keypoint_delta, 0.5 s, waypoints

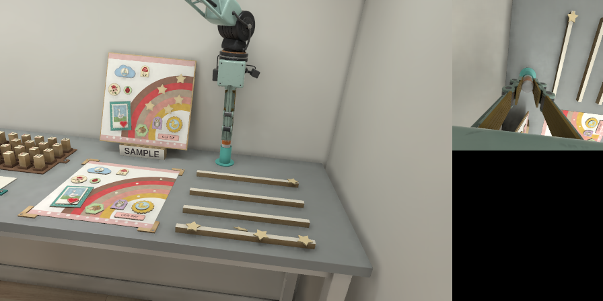R 32 346 985, 0 100 0, -8 0 -100, 29. Camera 464, 3 39 92, 100 -8 0

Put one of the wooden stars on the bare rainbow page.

R500486500502500517499500483
